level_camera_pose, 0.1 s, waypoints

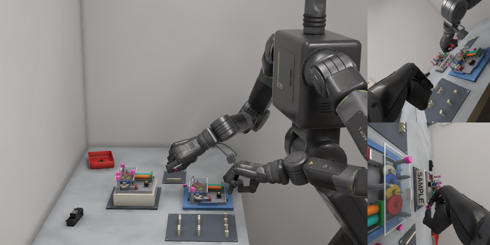R -35 690 1885, -48 77 41, -75 -11 -66, 2, tips 17 34 106, 18 57 108, 6 45 63, -11 43 56, -22 42 51. L 134 654 1624, -55 82 17, 70 56 -43, 0, tips 21 -44 80, 18 -47 124, 6 -44 74, -10 -40 66, -22 -39 59. Base. Camera 762, 0 27 96, 100 0 0
R491673721452577541425489434002t500500500i500500500m500500500r500500500l500500500 L534664656445582517570556457000t500500500i500500500m500500500r500500500l500500500 B500500500

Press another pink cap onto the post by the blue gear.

R519680746462577551413489452001t501511494i502489494m500500501l501499501 L533664656445582517571556457000t500500499
